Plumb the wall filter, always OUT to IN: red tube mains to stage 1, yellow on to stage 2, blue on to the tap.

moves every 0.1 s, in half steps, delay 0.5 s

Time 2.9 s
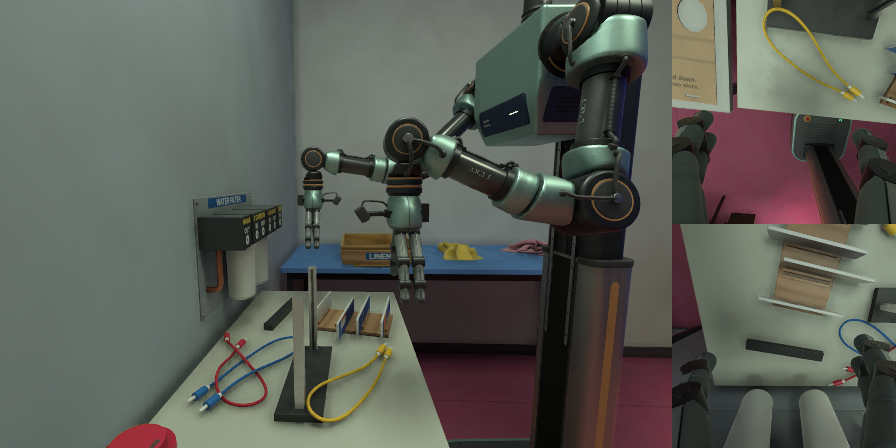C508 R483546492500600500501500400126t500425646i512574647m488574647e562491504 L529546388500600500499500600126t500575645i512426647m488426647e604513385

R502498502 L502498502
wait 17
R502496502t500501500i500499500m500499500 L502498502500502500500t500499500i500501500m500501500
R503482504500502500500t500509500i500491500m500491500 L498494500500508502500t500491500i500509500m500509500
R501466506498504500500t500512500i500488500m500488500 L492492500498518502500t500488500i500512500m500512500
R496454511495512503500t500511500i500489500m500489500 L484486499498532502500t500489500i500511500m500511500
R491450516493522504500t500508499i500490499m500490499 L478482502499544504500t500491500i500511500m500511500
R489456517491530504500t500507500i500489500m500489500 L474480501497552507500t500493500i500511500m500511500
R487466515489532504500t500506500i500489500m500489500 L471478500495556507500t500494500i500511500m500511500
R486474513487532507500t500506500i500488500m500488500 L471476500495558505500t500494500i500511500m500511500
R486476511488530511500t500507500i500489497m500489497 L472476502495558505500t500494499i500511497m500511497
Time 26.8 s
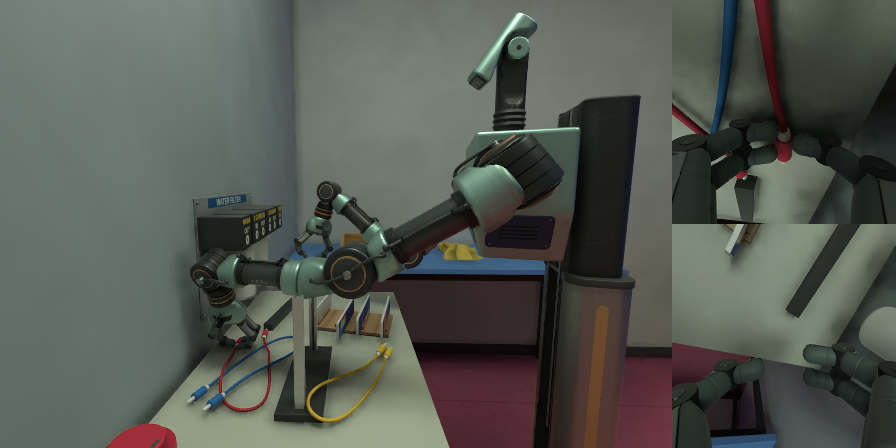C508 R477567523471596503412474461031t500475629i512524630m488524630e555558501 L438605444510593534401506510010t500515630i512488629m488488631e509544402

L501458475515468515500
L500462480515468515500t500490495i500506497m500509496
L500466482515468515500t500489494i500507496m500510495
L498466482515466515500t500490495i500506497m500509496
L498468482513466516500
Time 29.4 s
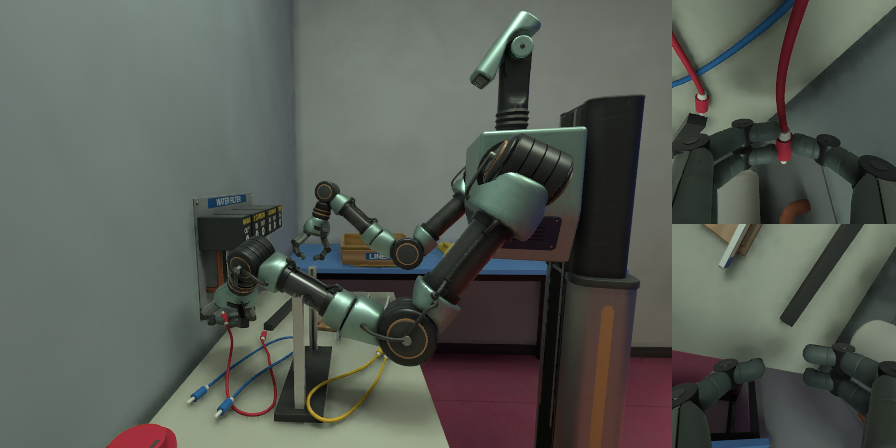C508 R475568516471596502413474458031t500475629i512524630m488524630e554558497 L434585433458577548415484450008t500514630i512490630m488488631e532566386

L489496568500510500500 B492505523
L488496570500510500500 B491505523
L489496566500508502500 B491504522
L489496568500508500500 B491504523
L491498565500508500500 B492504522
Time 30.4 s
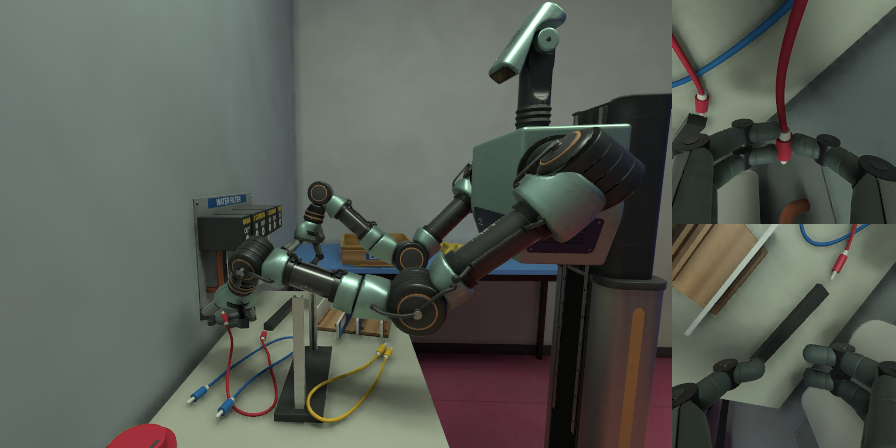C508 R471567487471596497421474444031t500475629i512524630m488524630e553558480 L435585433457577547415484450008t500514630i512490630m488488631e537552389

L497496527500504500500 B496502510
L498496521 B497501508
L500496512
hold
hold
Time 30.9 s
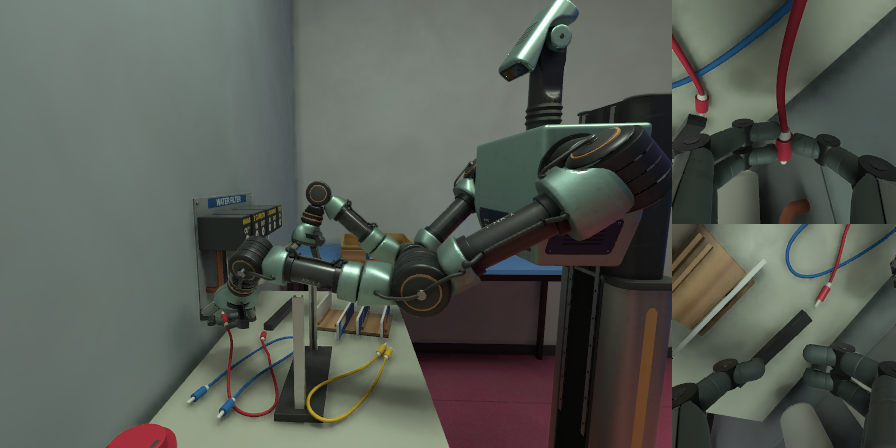C508 R471568474471596495425474439031t500475629i512524630m488524630e553558475 L434585432457577547415484450008t500514630i512490630m488488631e538544388

hold
hold
R502500498
R494510491500502500500 L504496497
R484524481500506498500 L501496496
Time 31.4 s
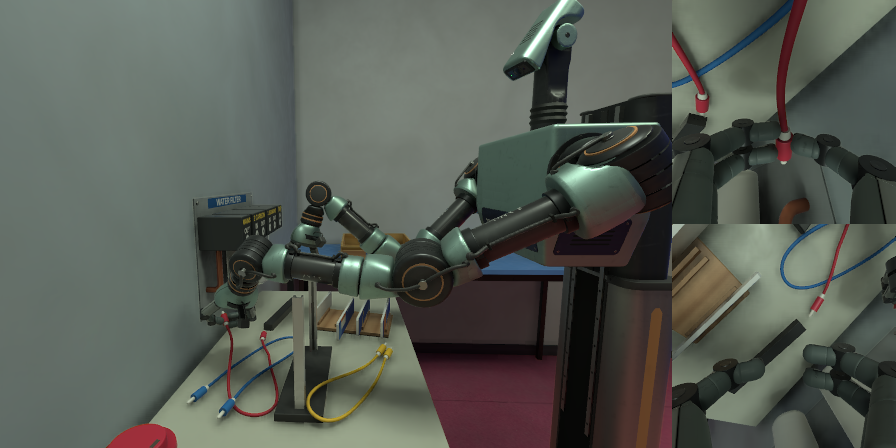C508 R471568472471596495426474438031t500475629i512524630m488524630e553558473 L434585433457577547415484449008t500514630i512490630m488488631e538541388

R471542467497516495500 L501496494
R461556457494526493500 L500494492
R455564452492532491500 L500494492
R455566450492534491500 L500494492
R459564449491532494500 L501496494
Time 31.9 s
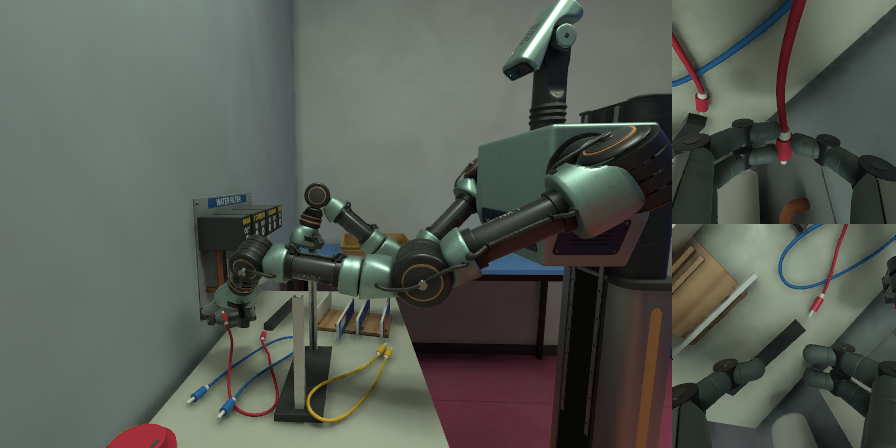C508 R469570470472596495425475439031t500475629i512524630m488524630e553558472 L434585432457577547415484449008t500514630i512490630m488488631e538541388

R463562448491530496500 L503494493
R475546456493520497500 L503494493
R485530468498510498500
R494514483498504500500 L504496497
hold
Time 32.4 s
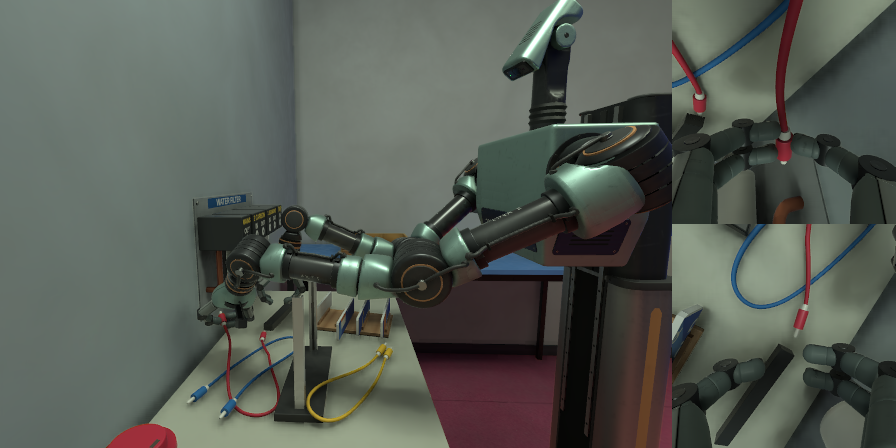C508 R458588458479598496409479464031t500475629i512524630m488524630e547550468 L434584431457577547415484449008t500514630i512490630m488488631e537541387

hold
hold
hold
hold
hold
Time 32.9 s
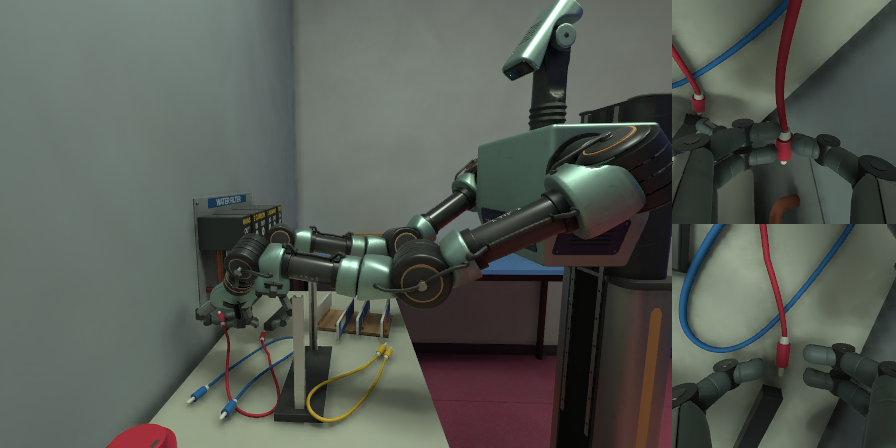C508 R453595451480598495406479474031t500475629i512524630m488524630e544545466 L434584429457577547415484449008t500514630i512490630m488488631e537541386

L504496499
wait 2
R497514496506506499500t500503500i500496500m500496500
R493530493510512498500t500504500
R494532493511514496500t500504500i500496500m500496500
R497528496511514496500t500503500i500496500m500496500
R498520500t500503500i500496500m500496500
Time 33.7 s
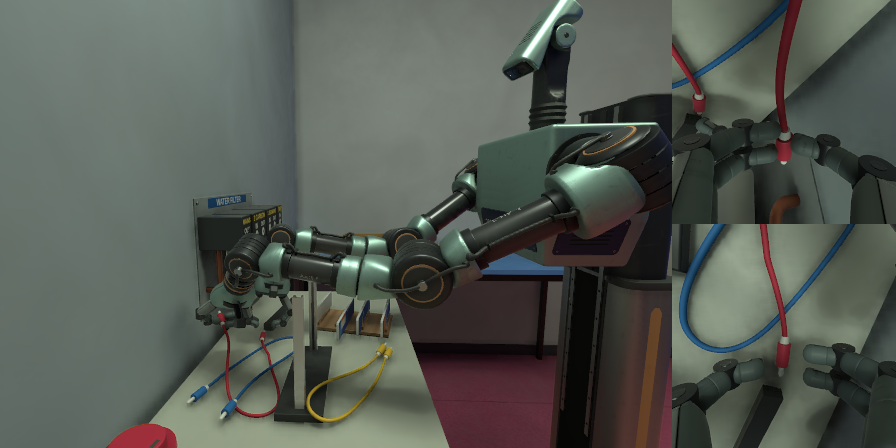C508 R453595451480598495406479474031t500475629i512524630m488524630e544546466 L434583429457577547415484449008t500514630i512490630m488488631e537541386

R500516502502502500500i500496500m500496500
R503508504t500503500i500496501m500496501
Rt500504500i500496500m500496500
R502506502t500504500i500495500m500495500
R502506502t500504500i500495500m500495500
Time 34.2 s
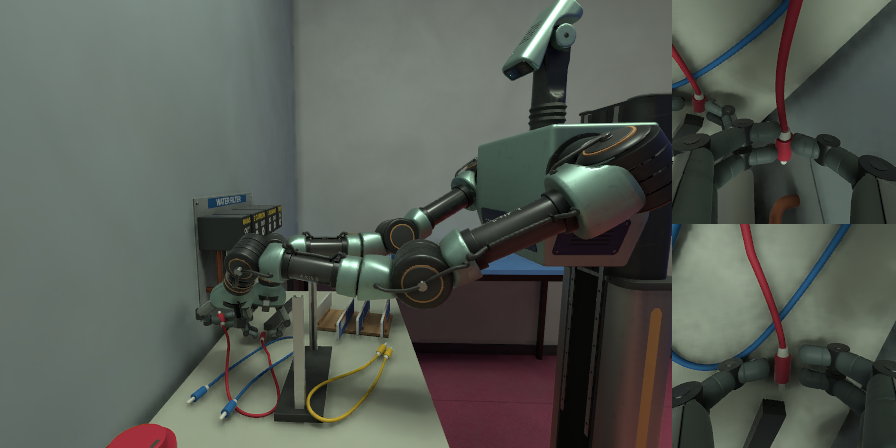C508 R451604450483598505403484482022t500480630i512518630m488518630e539537465 L434583429457577547415484449008t500514630i512490630m488488631e537541386

Rt500505500i500495500m500495500
Ri500495500m500495500
Rt500505500i500495500m500501500
Rt500503498i500497499m500497499
R504502501t500509495i500494496m500493496
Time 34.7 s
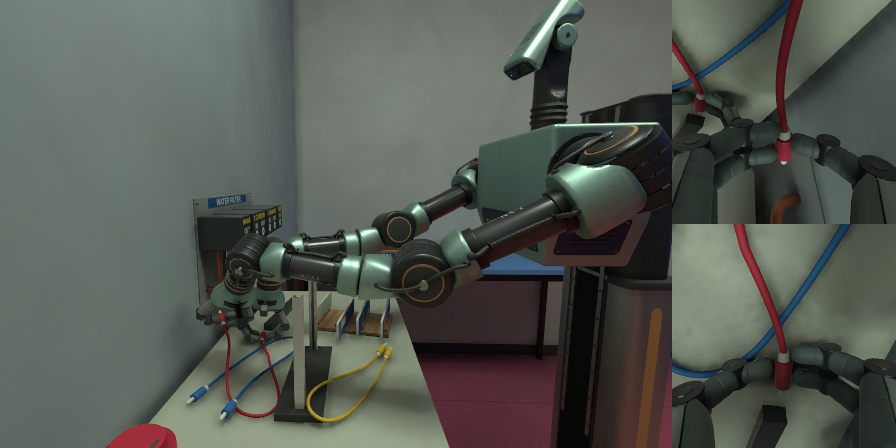C508 R451604450484599505403485483014t500482630i512513630m488513630e538534465 L434583429457577547415484449008t500514630i512490630m488488631e537541386

R504496501t500513492i500490494m500488494
R509482502t500514491i500489493m500488493
R512464508498502502500 L504496499500502500500
R519448523494510501500m500487493 L505492497498504502500
R525442544492516502500 L503488493499508504500
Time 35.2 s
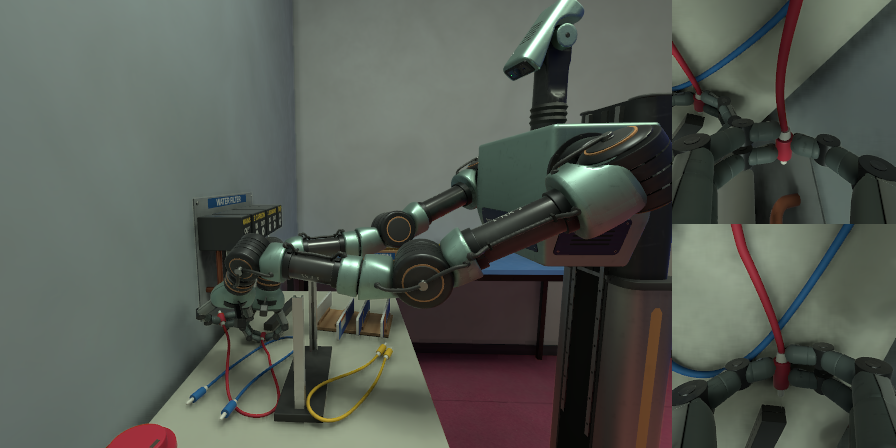C508 R451604450484599505403485483008t500484630i512509631m488511631e538535465 L434583429457577547415484449008t500514630i512490630m488488631e537541386

R527454564490522502500t500514492 L502486491499512504500
R528470576488526500500 L500482490499514504500
R525484583486528503500 L500480488499516504500
R526492585484530503500 L500478488499518504500
R528498584484530503500 L501478485497520507500
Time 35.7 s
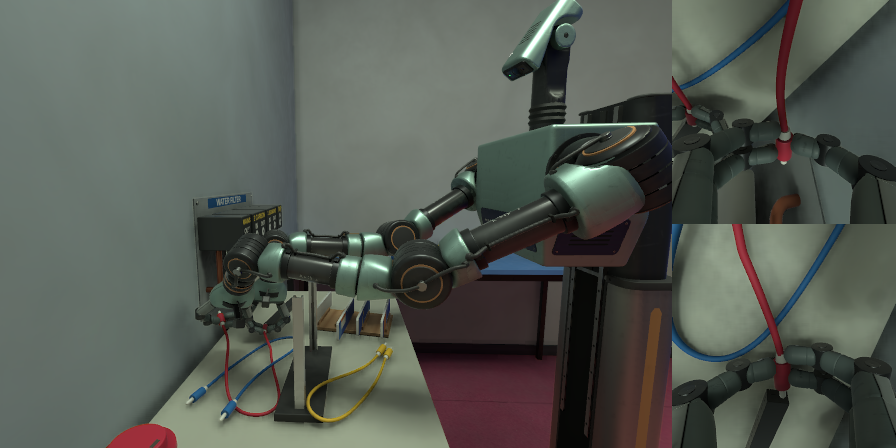C508 R454595455483598503402483489007t500485629i512508630m488511631e543544466 L434583429457577548414482452008t500514630i512490630m488488631e537541385

R524498577487528505500 L501476485497520507500
R521500561491522504500 L501480485499518506500
R516500546493516504500 L501482487501514504500
R509500523496508501500 L503490493500508502500
R504498507
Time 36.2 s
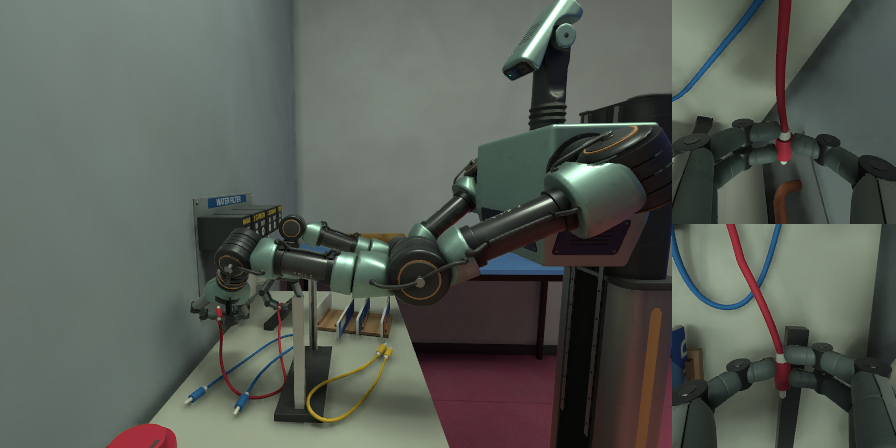C508 R460591474480598496403481515007t500485630i512508631m488511631e550556480 L433578426462576553409478465008t500514630i512490630m488488631e534538382

hold
hold
hold
hold
hold
